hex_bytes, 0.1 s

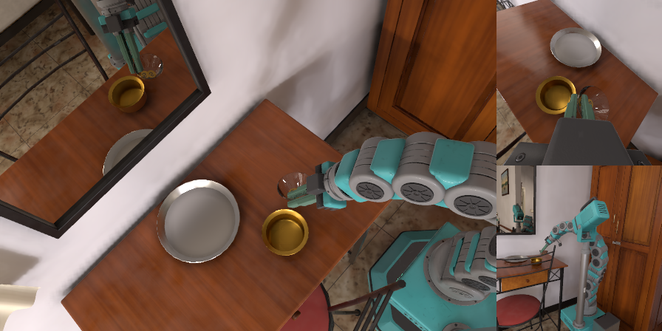R -34 819 273, -61 79 8, 3 -8 100, 8. Camera 1687, -14 91 39, 99 16 0

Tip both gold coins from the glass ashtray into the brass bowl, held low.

8316F67F98BA7D387EFF7
